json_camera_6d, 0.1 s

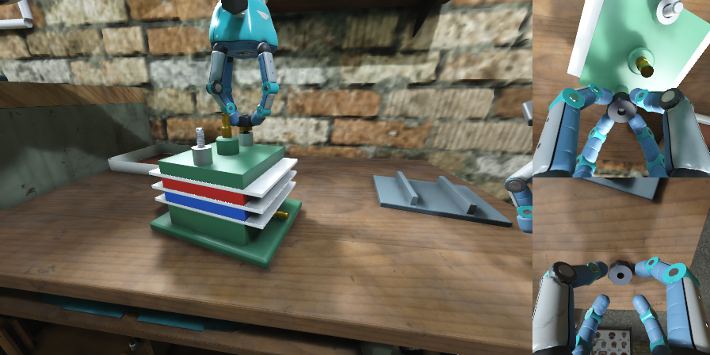R 295 56 190, -1 93 38, 62 30 -72, 42, tips 0 -28 123, 28 0 123, 0 28 123, -28 0 123. L -29 -87 286, -1 93 37, -70 26 -67, 28, tips 0 21 123, 21 0 122, 0 -21 122, -21 0 123. Base. Head 10 22. Camera 169, 0 -93 -38
{"right": {"position": [0.295, 0.056, 0.190], "rotation": [0.784, -0.228, 0.577, 0.620, 0.303, -0.724], "gripper": 0.042, "thumb": [0.000, -0.028, 0.123], "index": [0.028, 0.000, 0.123], "middle": [0.000, 0.028, 0.123], "ring": [-0.028, 0.000, 0.123]}, "left": {"position": [-0.029, -0.087, 0.286], "rotation": [0.715, 0.264, -0.648, -0.700, 0.261, -0.665], "gripper": 0.028, "thumb": [0.000, 0.021, 0.123], "index": [0.021, 0.000, 0.122], "middle": [0.000, -0.021, 0.122], "ring": [-0.021, 0.000, 0.123]}, "base": [0.000, 0.000, 0.000], "head": [0.176, 0.383]}

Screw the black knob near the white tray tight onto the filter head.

{"right": {"position": [0.295, 0.056, 0.190], "rotation": [0.785, -0.228, 0.576, 0.620, 0.304, -0.723], "gripper": 0.042, "thumb": [0.000, -0.028, 0.122], "index": [0.029, 0.000, 0.123], "middle": [0.000, 0.028, 0.123], "ring": [-0.028, 0.000, 0.123]}, "left": {"position": [-0.029, -0.095, 0.282], "rotation": [0.967, 0.100, -0.236, -0.256, 0.359, -0.898], "gripper": 0.038, "thumb": [0.000, 0.028, 0.123], "index": [0.029, 0.000, 0.122], "middle": [0.000, -0.028, 0.123], "ring": [-0.028, 0.000, 0.123]}, "base": [0.000, 0.000, 0.000], "head": [0.176, 0.383]}
